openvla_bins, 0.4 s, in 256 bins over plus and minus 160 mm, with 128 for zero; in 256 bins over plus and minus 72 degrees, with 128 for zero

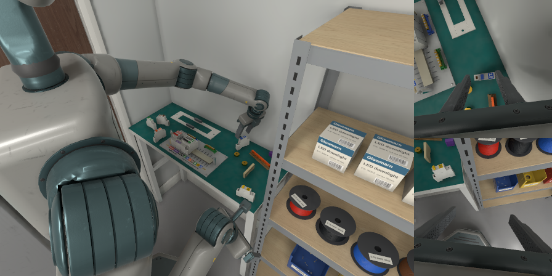R 118 323 766, 39 44 81, 51 63 -58, 128. L 183 -24 1204, -16 52 84, 83 -39 40, 60. Base. Camera 883, -5 -75 -66

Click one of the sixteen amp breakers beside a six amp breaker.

128 128 128 128 128 128 255 129 128 128 128 128 128 120 128 128 128
